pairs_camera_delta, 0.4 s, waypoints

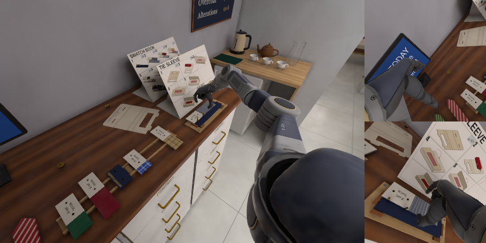R 112 -96 864, 0 73 68, -77 -44 47, 44, tips 16 6 121, 15 87 121, 6 43 74, -10 40 66, -22 40 59. L -477 20 313, 0 73 68, 52 59 -63, 96, tips 15 12 123, 21 -106 124, 4 -106 125, -13 -107 122, -28 -104 102. Base. Head -31 43. Camera 592, 0 -73 -69

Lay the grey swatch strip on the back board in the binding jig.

R: position x=-1 y=+2 z=+3 rotation rx=+0.1 ry=+0.0 rz=+0.0 grip=-1 thumb thumb_x=+0 thumb_y=+0 thumb_z=-1 index index_x=+0 index_y=+0 index_z=-1 middle middle_x=+0 middle_y=+1 middle_z=+0 ring ring_x=+0 ring_y=+0 ring_z=+0 little little_x=+0 little_y=+0 little_z=-1 | L: position x=+1 y=+0 z=-1 rotation rx=+0.1 ry=+0.0 rz=+0.0 | base forward=+0 left=+0 turn_left=+0.0
